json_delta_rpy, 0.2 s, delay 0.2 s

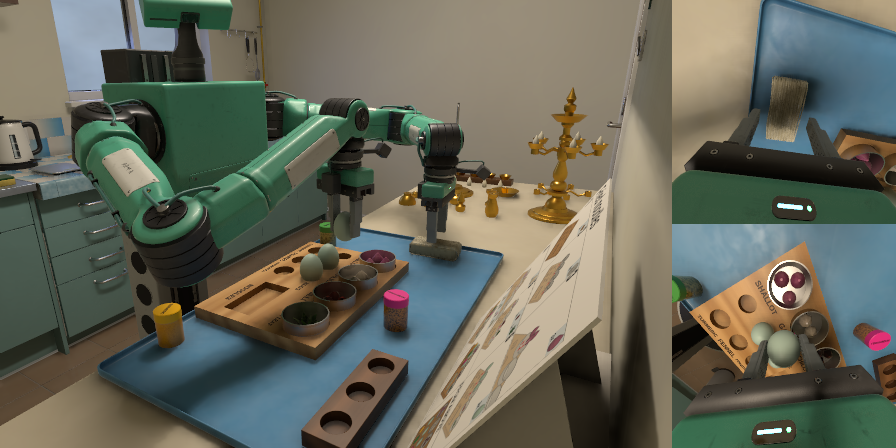R 503 -58 119, 1 -1 -100, 96 -29 1, 44. L 614 171 59, 1 0 -100, 4 -100 0, 70. Camera 908 -772 401, -49 82 -32, 86 51 -1

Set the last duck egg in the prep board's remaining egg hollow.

{"right": {"position": {"x": -14.7, "y": 21.9, "z": -12.9}, "rotation": {"roll": 0.2, "pitch": -0.3, "yaw": 0.4}, "grip": 0.37}, "left": {"position": {"x": -0.1, "y": 0.4, "z": 0.0}}}
